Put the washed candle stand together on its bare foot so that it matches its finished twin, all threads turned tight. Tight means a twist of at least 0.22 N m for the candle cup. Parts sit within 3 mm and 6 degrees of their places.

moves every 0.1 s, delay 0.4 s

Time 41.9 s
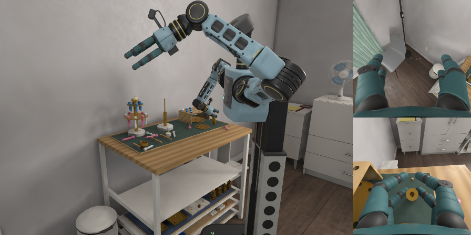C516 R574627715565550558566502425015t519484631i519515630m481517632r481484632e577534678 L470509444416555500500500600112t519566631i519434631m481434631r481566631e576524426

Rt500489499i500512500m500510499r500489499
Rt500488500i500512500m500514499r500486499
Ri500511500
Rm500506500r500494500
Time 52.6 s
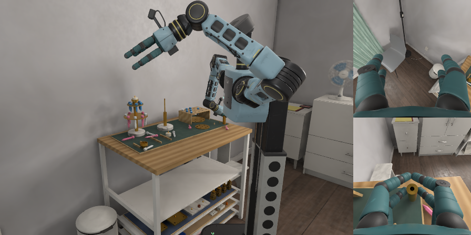C516 R594627718566550556565499424000t519493627i519504625m481516630r481484630e571525676 L470509444416555500500500600112t519566631i519434631m481434631r481566631e576523427

Rt500486503i500518504m500503500r500496500
Rt500482503i500523504m500510500r500489500
Rt500485502m500511500r500488500
Ri500511502m500510501
Rm500505500r500496500
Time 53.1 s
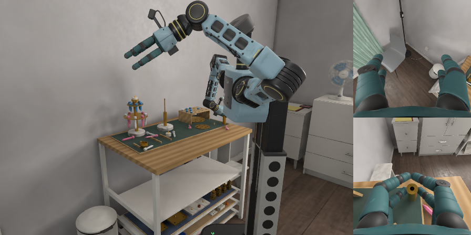C516 R594627718566550556565499424015t519483630i519514628m481518630r481482631e571525676 L470509444416555500500500600112t519566631i519434631m481434631r481566631e576523427

Rt500499500
Rt500501500
Rt500501500
hold
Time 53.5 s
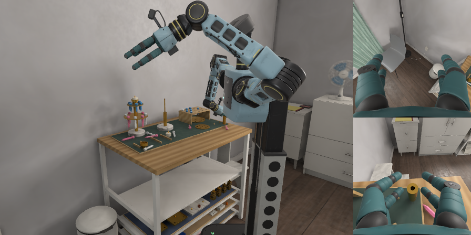C516 R594627718566550556565499424041t519472631i519528631m481529631r481472631e571525676 L470509444416555500500500600112t519566631i519434631m481434631r481566631e576523427

hold
R498493497
R494488495500499501500t500493500i500506500m500506500r500494500e503489497
R484485491496494502500i500507500r500493500
R473488487491488504500i500506500
R457498485483478506500
R444510483477469509500
